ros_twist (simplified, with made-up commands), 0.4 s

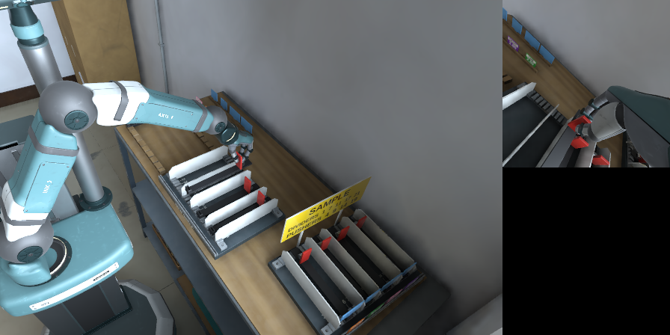R 33 607 170, 1 -3 -100, -3 100 -3, 1, tips 15 39 124, 24 55 125, 6 54 125. Base. Camera 675 134 948, -54 44 -72, 58 81 7

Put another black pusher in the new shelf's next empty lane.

twist: {linear: {x: -0.052, y: 0.009, z: -0.119}, angular: {x: 0.00, y: 0.03, z: 0.03}}
gripper: {position: 0.000}
thumb: {thumb_x: 0.000, thumb_y: 0.000, thumb_z: 0.000}
index: {index_x: 0.000, index_y: 0.000, index_z: 0.000}
middle: {middle_x: 0.000, middle_y: 0.000, middle_z: 0.000}
cmd_vel: {linear: {x: 0.000, y: 0.000}, angular: {z: 0.000}}
